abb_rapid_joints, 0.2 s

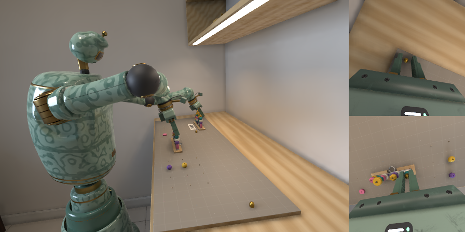R joints 114 20 -104 112 -126 92 63, 471 -40 104, 28 1 -96, 5 -100 0, 12. L joints 68 41 -35 52 69 -82 -146, 692 500 32, 48 12 -87, 24 -97 0, 24. Torso joints 273. Base. Camera 443 -843 391, 3 97 -25, 100 -5 -8
T_ROB_R: MoveAbsJ [113.6,20.4,-103.6,112.3,-125.9,92.0,63.1], vmax, fine, tool0;
T_ROB_R: g_MoveTo 11.7;
T_ROB_L: MoveAbsJ [68.3,40.9,-35.0,51.9,69.1,-81.7,-145.6], vmax, fine, tool0;
T_ROB_L: g_MoveTo 24.4;
Set_torso [272.5];
Set_base [0.0,0.0,0.0];

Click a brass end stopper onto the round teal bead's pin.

T_ROB_R: MoveAbsJ [113.4,20.5,-103.7,112.4,-126.2,91.8,63.3], vmax, fine, tool0;
T_ROB_R: g_MoveTo 0.0;
T_ROB_L: MoveAbsJ [67.9,40.8,-35.0,51.5,68.7,-80.8,-146.1], vmax, fine, tool0;
Set_base [0.0,-0.1,0.0];
